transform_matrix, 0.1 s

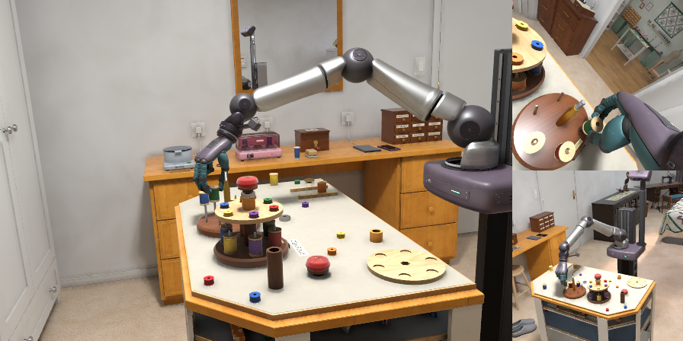R 742 -120 111, 0 1 -100, 94 34 0, 22, tips 16 29 124, 24 65 125, 7 66 125, -10 42 56, -22 41 51. Base. Camera 854 1082 432, -18 -96 -23, -98 20 -5
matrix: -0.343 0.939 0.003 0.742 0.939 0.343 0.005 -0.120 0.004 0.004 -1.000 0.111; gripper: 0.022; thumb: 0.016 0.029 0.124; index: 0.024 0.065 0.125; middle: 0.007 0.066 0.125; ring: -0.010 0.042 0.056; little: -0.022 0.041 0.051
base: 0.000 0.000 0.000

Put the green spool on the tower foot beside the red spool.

matrix: -0.343 0.939 0.003 0.742 0.939 0.343 0.005 -0.119 0.004 0.004 -1.000 0.081; gripper: 0.007; thumb: 0.017 0.041 0.121; index: 0.023 0.060 0.123; middle: 0.006 0.059 0.122; ring: -0.010 0.041 0.056; little: -0.022 0.042 0.051
